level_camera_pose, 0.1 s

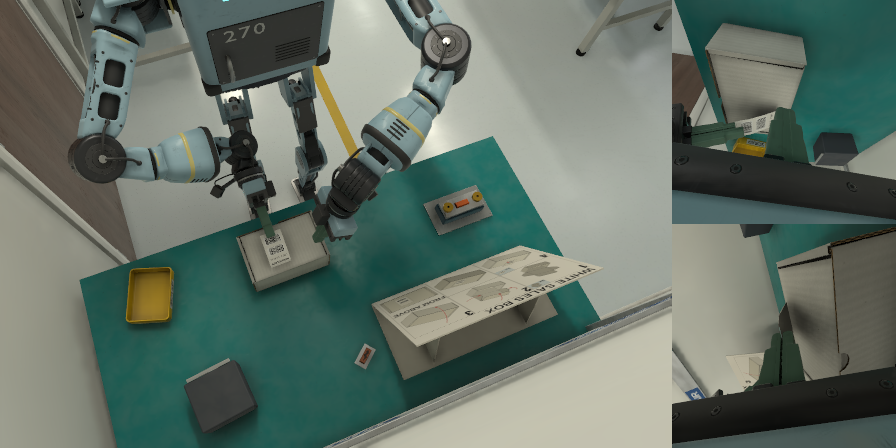R -117 1124 430, 35 34 -87, -13 94 31, 0. L -2 1085 406, -35 91 -21, 34 -9 -94, 0. Base. Camera 1242, 3 93 37, 100 -3 0
R471781357535534413487594531000 L500771351465591479534491406000 B500500500

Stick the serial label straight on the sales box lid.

L495773351468594485536498407000
